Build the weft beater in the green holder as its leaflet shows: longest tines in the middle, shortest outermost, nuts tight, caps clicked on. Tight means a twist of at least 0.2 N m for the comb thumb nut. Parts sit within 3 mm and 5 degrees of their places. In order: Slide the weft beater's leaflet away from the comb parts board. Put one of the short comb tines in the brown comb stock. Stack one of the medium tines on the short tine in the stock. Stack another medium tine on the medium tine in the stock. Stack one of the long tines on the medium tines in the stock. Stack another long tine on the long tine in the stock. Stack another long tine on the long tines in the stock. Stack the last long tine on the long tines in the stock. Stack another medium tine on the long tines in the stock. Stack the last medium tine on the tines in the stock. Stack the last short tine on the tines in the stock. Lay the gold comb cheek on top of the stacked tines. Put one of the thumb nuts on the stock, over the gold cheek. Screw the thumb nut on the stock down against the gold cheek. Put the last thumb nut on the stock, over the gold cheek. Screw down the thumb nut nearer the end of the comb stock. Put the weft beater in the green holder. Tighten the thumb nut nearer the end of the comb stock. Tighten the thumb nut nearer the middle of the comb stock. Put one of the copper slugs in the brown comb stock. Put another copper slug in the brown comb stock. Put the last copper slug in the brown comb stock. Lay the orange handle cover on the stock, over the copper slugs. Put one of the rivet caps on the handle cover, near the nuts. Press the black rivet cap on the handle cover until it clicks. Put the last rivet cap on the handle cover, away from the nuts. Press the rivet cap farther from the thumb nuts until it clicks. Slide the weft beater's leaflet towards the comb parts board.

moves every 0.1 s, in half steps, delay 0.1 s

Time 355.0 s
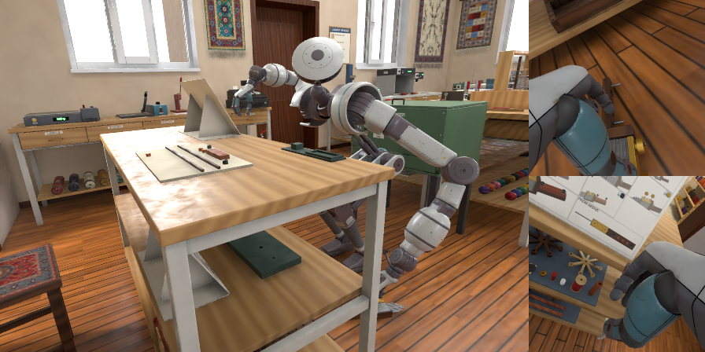C517 R471538704500600500409500460030t521533653i530583654m506583654e571494801 L616746536499598522592492538057t521494653i521388654m508446589e701595544

L507488472526502507500e495516515
L508488470525500505500e490514500
L507492472524500506500e484516491
L507494472524502506500e481516485
L507496472524502506500e476520480
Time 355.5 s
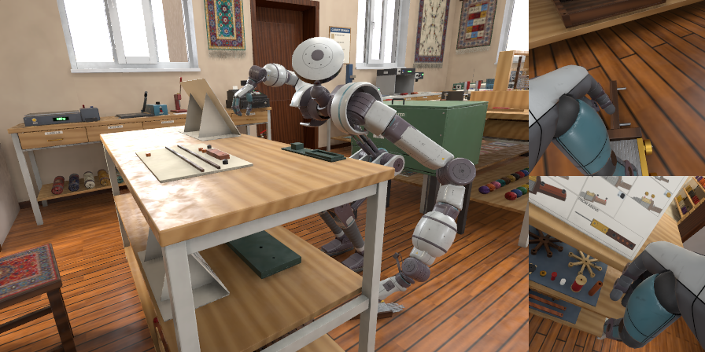C517 R471538704500600500409500460030t521533653i530583654m506583654e571494801 L617742530494590543593489535057t521495653i521389654m508446593e700599548

L506496470524502506500
L509498472522502506500
L507500472522502506500
L507504476519502504500
L506504478517500505500
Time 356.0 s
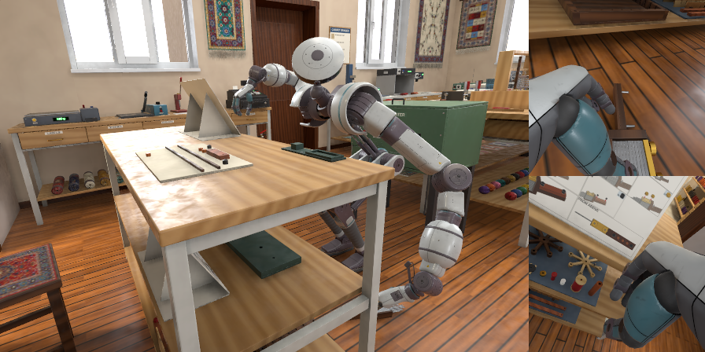C517 R471538704500600500409500460030t521533653i530583654m506583654e571494801 L619740523490578562594488531057t521495653i521389654m508446593e693605543

L506504480517500503500
L505504483515502503500
L502504481513502504500
L504504489511502502500
hold
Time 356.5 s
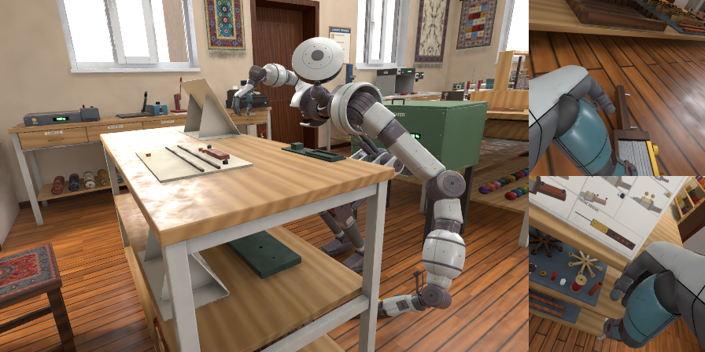C517 R471538704500600500409500460030t521533653i530583654m506583654e571494801 L621741519488569571595488528057t521495653i521389654m508446593e684611539

L500500498502500500500
hold
hold
L502500508494500499500t500502500i500498500
L501500516487502496500t500505500i500494500
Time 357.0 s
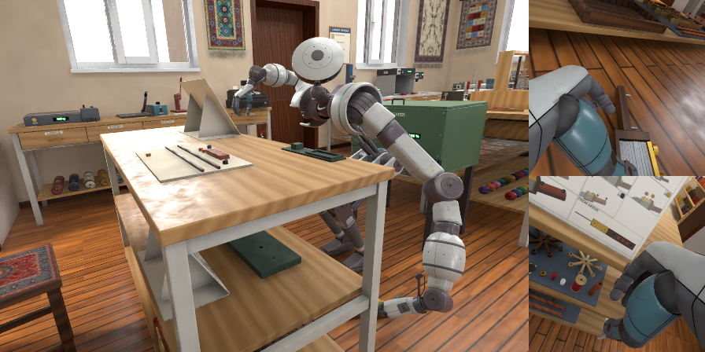C517 R471538704500600500409501460030t521533653i530583654m506583654e571494801 L621741518487566574595487528057t521495653i521389654m508446593e682612538

L501498526481504496500t500508500i500491500
L498498531475506497500t500510500i500490500
L499498535473504495500t500510500i500492500
L499498537471504496500
L501496535471506498500e542472535
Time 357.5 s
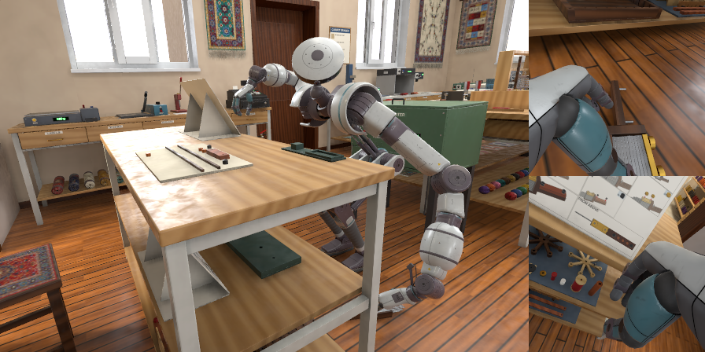C517 R471538704500600500409501460030t521533653i530583654m506583654e571494801 L621741525493580559596489527078t521509653i521375654m508446593e692605542

L501498536471506500500
L499498537471506500500
L499500537471508500500
L499500537471508500500
L501500536471508500500
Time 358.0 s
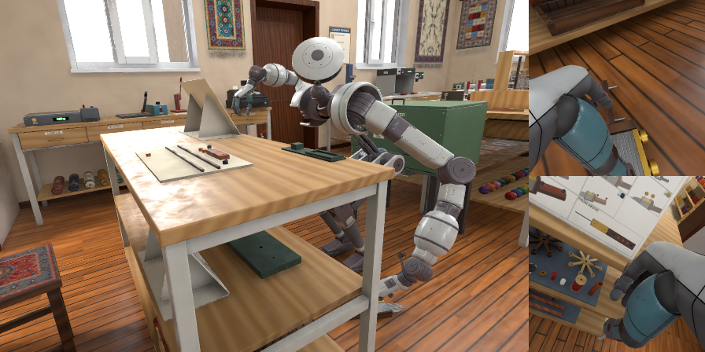C517 R471538704500600500409501460030t521533653i530583654m506583654e571494801 L621741533497593537597494523079t521510653i521375654m508446593e701599550

L501500536472508502500
L501502535472508502500
L502512530472506502500
L500518520474504501500
L498524513479502498500
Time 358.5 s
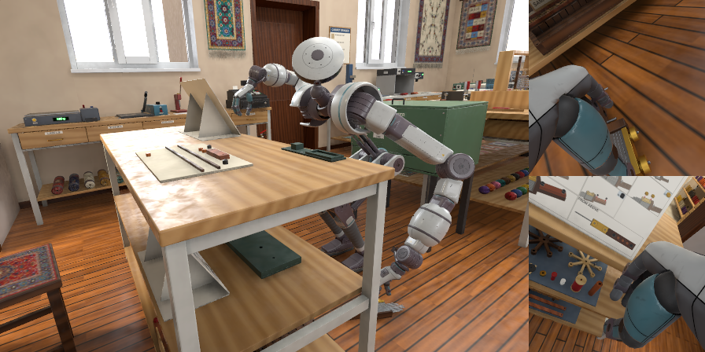C517 R471538704500600500409500460030t521533653i530583654m506583654e571494801 L621743540499599515598499517079t521510653i521375654m508446593e707596560

L499524506483500497500
L498524502487500498500
L501520504489500498500
hold
hold
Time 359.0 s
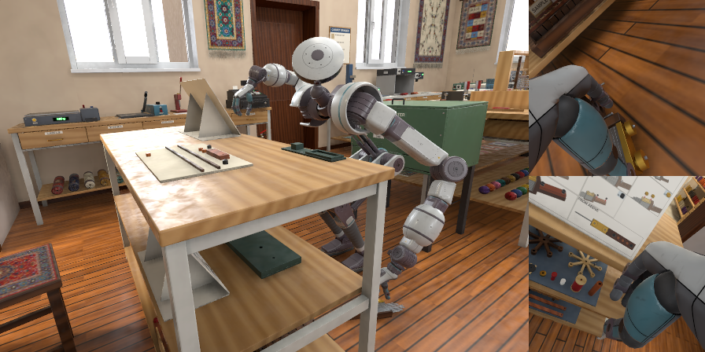C517 R471538704500600500409500460030t521533653i530583654m506583654e571494801 L621748541500600501599500517079t521510653i521375654m508446593e706601569

L500500502
hold
hold
hold
L500508500t500496500i500504500
L500514498t500496501i500505501
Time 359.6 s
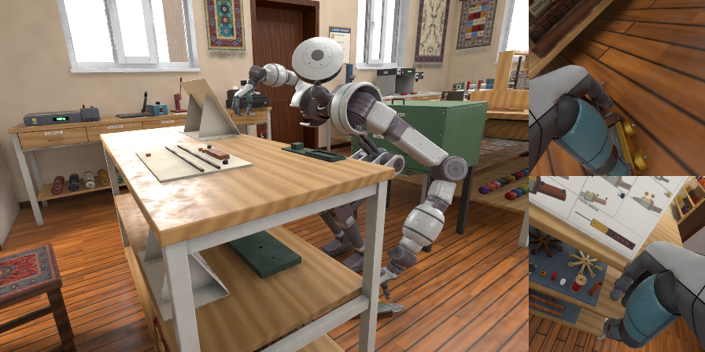C517 R471538704500600500409500460030t521533653i530583654m506583654e571494801 L621749541500600500599500517079t521510653i521375654m508446593e706601569

L500518498t501486503i501515503m500500497e488524533
L500518498500502500500t500498500i501500500m500500501e488522531
L500518500t500495501i500505501m500500499e488520523
L502516498t500488501i500514501m500500497e492514512
L502510500t501482502i501519502e495508505
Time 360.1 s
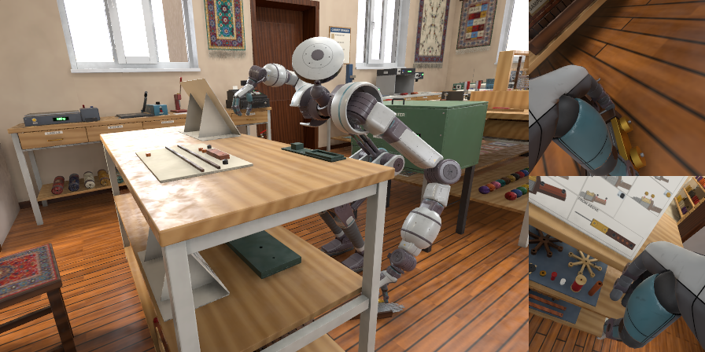C517 R471538704500600500409500460030t521533653i530583654m506583654e571494801 L621753541500600500599500516067t521502654i522383656m508446592e703606575

Lt501483502i501514501m500500496e496506511
Lt500487501i500511501m500500496
Lt499506498i500492498m500500505
Lt499505499i500497499m500500506
Lt499493501i501511501m500500502
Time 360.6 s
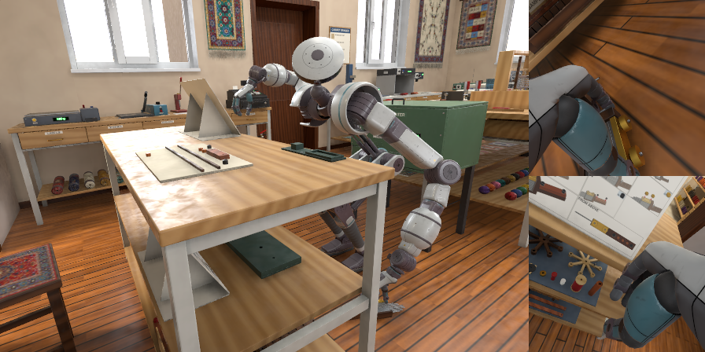C517 R471538704500600500409501460030t521533653i530583654m506583654e571494801 L622754541501600500599499516068t522502654i522382655m508446590e703606574

Lt500475502i502527502m500500496
Lt500464500i502536500
Li502535499m500500496
Lt500467499m500500496
Lm500500496
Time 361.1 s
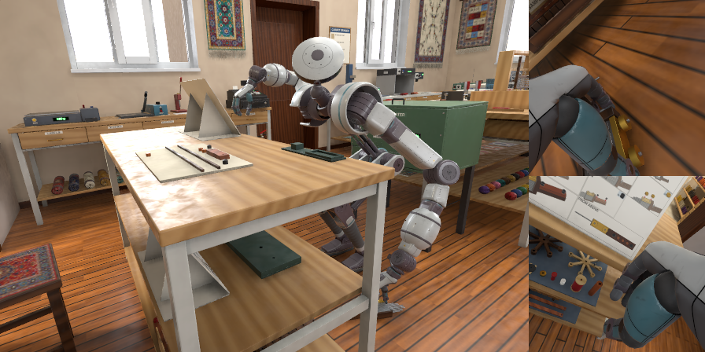C517 R471538704500600500409500460030t521533653i530583654m506583654e571494801 L621754541500600500599500516062t522498655i522385655m508446587e702607576

Li503535499m500500496
Lm500500496
Lm500500496
Lm500499497
Li502535499
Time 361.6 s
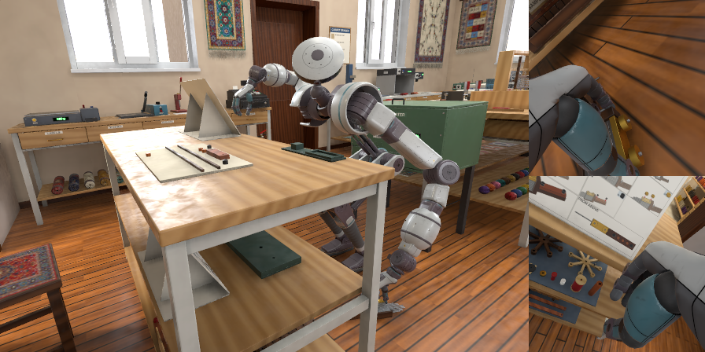C517 R471538704500600500409500460030t521533653i530583654m506583654e571494801 L621754541500600500599500516062t522498655i522386656m508446580e702607576

Lm500499499
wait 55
Lt501468499
hold
hold
hold
L500498498502500502500
L499496496504500501500
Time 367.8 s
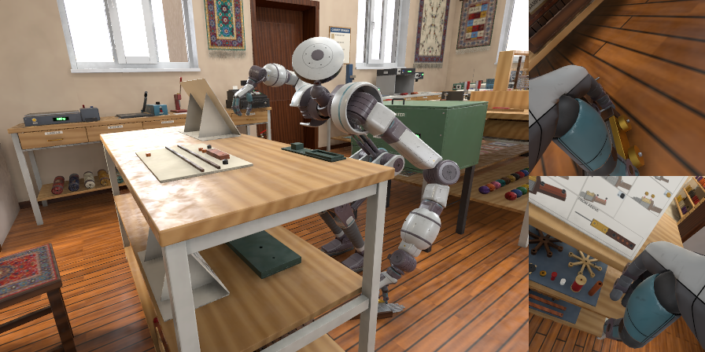C517 R471538704500600500409500460030t521533653i530583654m506583654e571494801 L621754541500600500599500516062t522498655i521386656m508444579e702607576

L501492494508500500500
L500488492513500502500
L500484490517500503500
L502480487517500503500
L501478485517500503500
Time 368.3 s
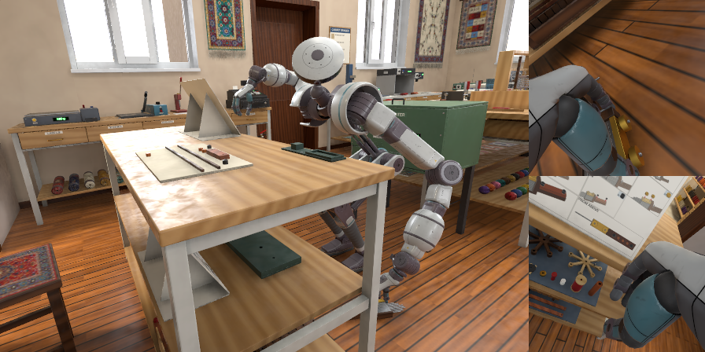C517 R471538704500600500409501460030t521533653i530583654m506583654e571494801 L622753540499600509599499516062t522498655i522386656m508444579e702606571

L503480485519500502500
L503480483517500503500
L503480483515500501500
L501480484513500502500
L501482484513502502500
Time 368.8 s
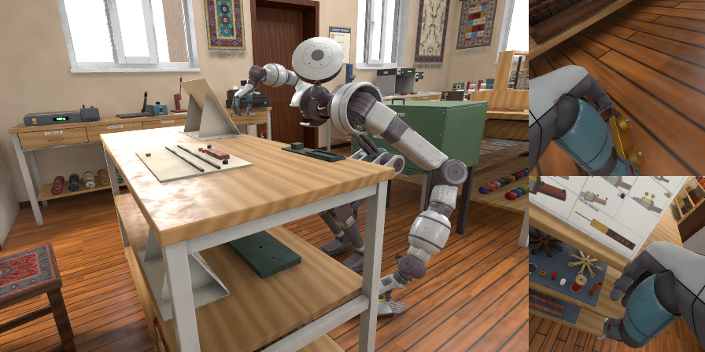C517 R471538704500600500409501460030t521533653i530583654m506583654e571494801 L622749537498597523599499516062t523498655i522386656m508444579e702604563

L502486487
L502488489506500501500
L501492496
hold
hold
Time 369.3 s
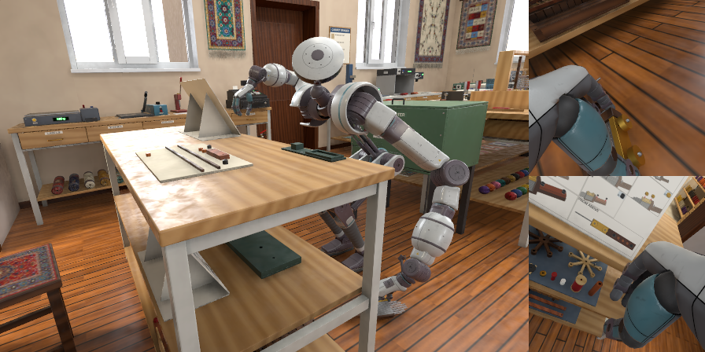C517 R471538704500600500409501460030t521533653i530583654m506583654e571494801 L622746535497595531599499515062t523498655i521386656m508444579e701604558

hold
hold
Lt500468499
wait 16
Li503534499
hold
L500494498500500500500
L499492496502500502500
L500490492509500502500
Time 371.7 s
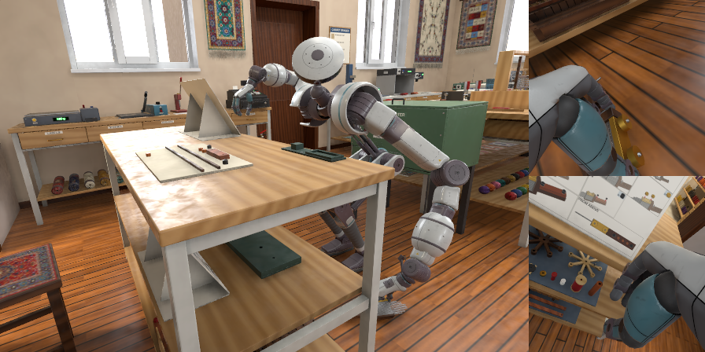C517 R471538704500600500409501460030t521533653i530583654m506583654e571494801 L622747535497595531599498515062t522498654i522386656m508444579e701603558

L502490487513500502500
L503488483517502503500
L502488479521502502500
L503488475525500503500
L503488473527500503500
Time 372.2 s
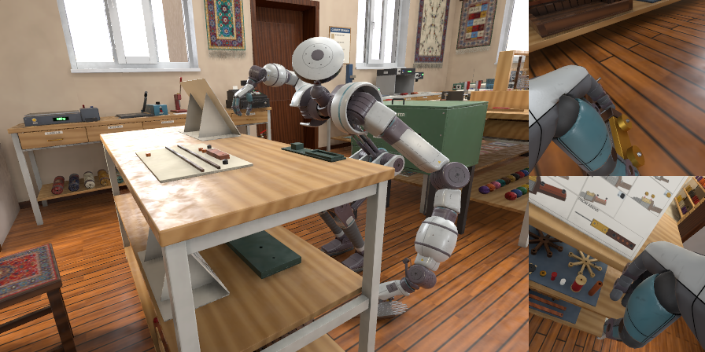C517 R471538704500600500409501460030t521533653i530583654m506583654e571494801 L623745532495589545599498515062t522498654i522386656m508444579e698605553

L505490473527500505500
L505492473527500505500
L505494473527500503500
L504494471525502503500
L503496475523502504500
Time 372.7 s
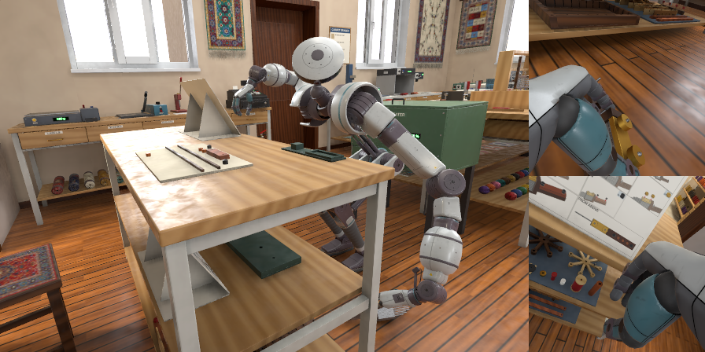C517 R471538704500600500409500460030t521533653i530583654m506583654e571494801 L623743527492575566599497515062t523498655i522386656m508444579e688610544

L504498479519500502500
L503498483515500501500
L502498487511502502500
L502498491
hold
